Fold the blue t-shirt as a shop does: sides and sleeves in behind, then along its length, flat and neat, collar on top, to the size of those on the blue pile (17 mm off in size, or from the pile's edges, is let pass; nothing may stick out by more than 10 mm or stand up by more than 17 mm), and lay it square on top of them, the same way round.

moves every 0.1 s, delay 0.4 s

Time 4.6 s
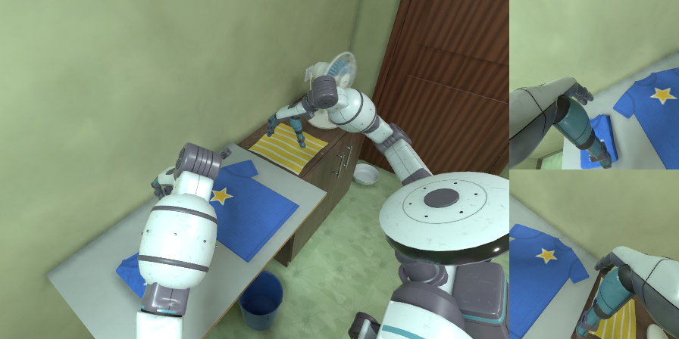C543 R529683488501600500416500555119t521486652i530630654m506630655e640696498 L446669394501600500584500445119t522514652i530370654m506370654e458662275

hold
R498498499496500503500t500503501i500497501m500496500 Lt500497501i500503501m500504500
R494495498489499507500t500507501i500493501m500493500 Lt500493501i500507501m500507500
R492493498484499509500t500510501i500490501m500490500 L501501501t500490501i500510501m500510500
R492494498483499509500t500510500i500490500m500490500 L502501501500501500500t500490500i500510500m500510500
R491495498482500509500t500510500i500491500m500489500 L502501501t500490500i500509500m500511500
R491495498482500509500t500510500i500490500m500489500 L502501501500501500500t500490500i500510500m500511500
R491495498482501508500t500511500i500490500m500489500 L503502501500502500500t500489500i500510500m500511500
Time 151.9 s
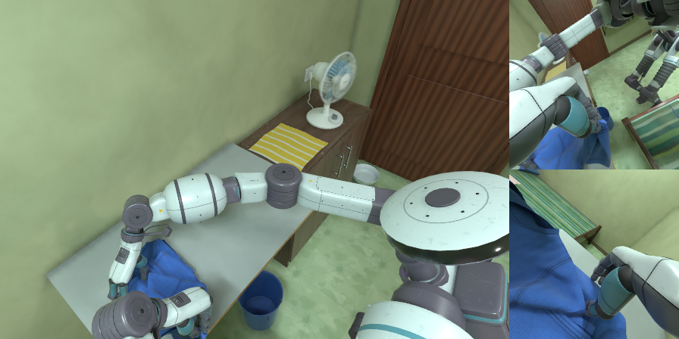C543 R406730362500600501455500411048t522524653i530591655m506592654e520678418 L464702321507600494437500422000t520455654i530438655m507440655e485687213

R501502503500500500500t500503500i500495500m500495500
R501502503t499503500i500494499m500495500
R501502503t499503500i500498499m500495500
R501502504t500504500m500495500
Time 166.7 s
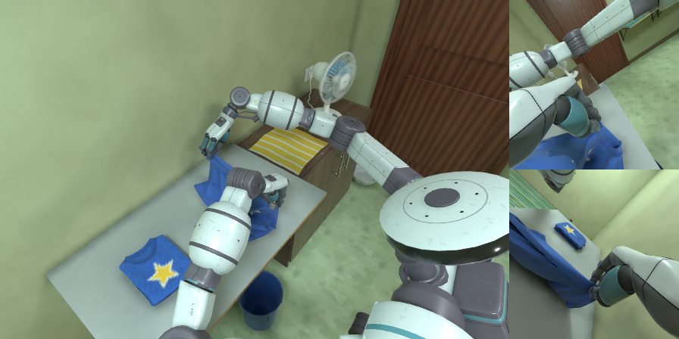C543 R456708495472596493439477424001t522555650i530578654m506575653e589681491 L518709427508599510438512423000t519454654i530438655m507440654e458697305

R511520516501500496500 L513518513498500502500
R510520516501500497500 L512518513498500502500
R510519516502500497500 L512517513498500501500
R509518514502500497500e499499501 L512516512498500501500
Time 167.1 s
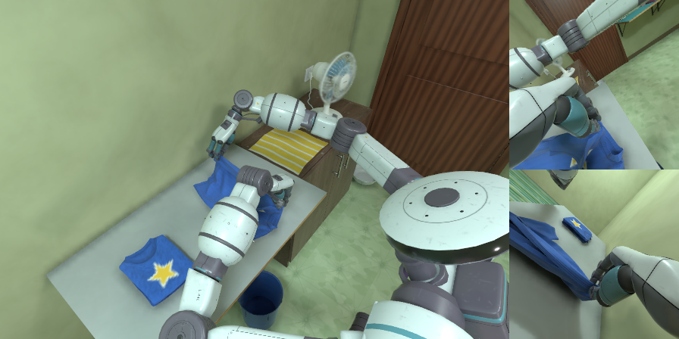C543 R462717502476597495439481423001t522555650i530578654m506575653e591683491 L523717434506600507437509423000t519454654i530438655m507440654e460698313

R508516513501499497500 L511515511
R508514513501500497500 L510513510499499501500
R507514511501500497500 L508513509498499501500
R506512510 L508511508
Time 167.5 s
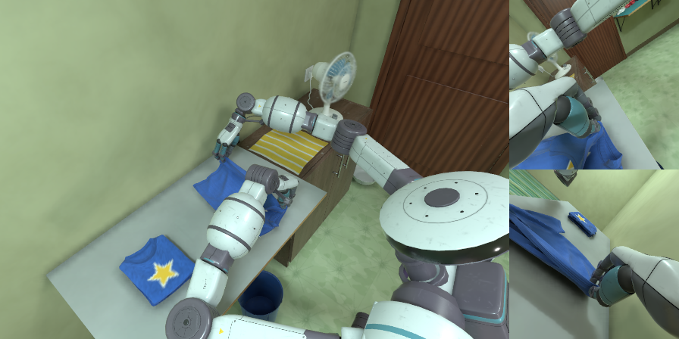C543 R467726509481598496438485423001t522555650i530578654m506575653e592686492 L528724440503600504437505423000t519454654i530438655m507440654e462700321

R505511508501500498500 L507510506499500501500
R504509507 L506508505e502499507
R503507506501500499500 L505506504499500500500
R502505505 L504505502499500500500
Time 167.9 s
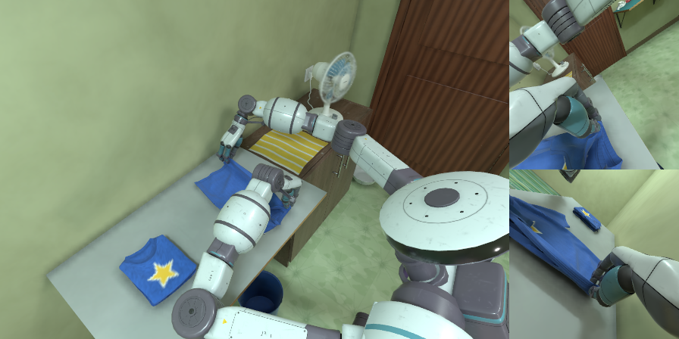C543 R471732514485599497438488423001t522555650i530578654m506575653e592686492 L532729445501600502437502422000t519454654i530438655m507440655e464701327

R501503503 L503504501
hold
hold
hold
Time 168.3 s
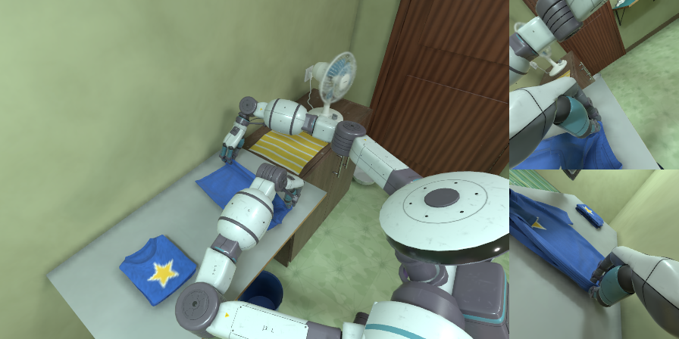C543 R473736517487599498438490422001t522555650i530578653m506575653e592687491 L534732448500600501437501422000t519454654i530438655m507440655e465701331

L500500500500500500500
hold
hold
hold
L501502498
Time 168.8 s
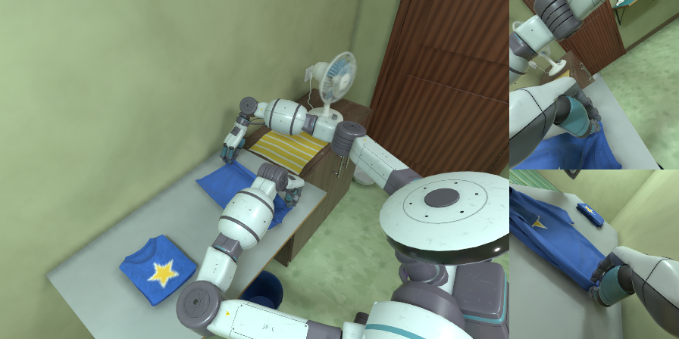C543 R474736517487599498438490422001t522555650i530578653m506575653e592687491 L535733448500600501437500422000t519454654i530438655m507440655e465701331

R500500499500500499500t502514493i499489496m500497498 Lt505474489i499515493m499504496
R501500499t500491501i499503500m500508501 Lt503498497i500492500m499487500
R502500499t499469503i499516501m500517501 L501501499t502523500i499470500m499473501
R503500499t499465503i500520501m500518501 L501501500t502530501i499471501m500471501
R503500498t499473502m500514501 L500500501t501528501i498479499m500480500
